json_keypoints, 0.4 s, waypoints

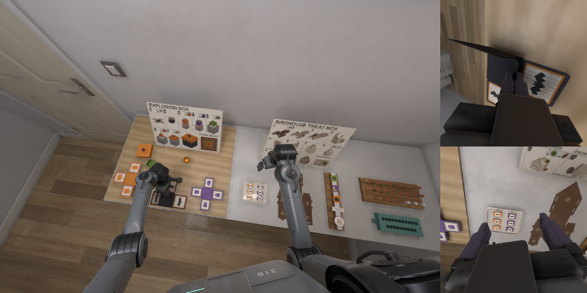R 359 -293 202, 0 0 -100, 0 -100 0, 94. L 358 274 33, -39 14 -91, 86 -31 -41, 7. Base. Camera 215 -11 990, 35 -7 -93, -20 -98 0
{"right": {"points": [358.6, -293.2, 321.7, 358.6, -236.2, 201.7, 358.6, -350.2, 201.7]}, "left": {"points": [404.1, 256.9, 142.1, 369.4, 269.9, 27.2, 346.3, 278.3, 38.2]}, "base": [0.0, 0.0, 0.000]}

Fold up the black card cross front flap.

{"left": {"points": [378.1, 267.0, 182.2, 355.8, 274.5, 63.7, 332.1, 283.2, 71.7]}}
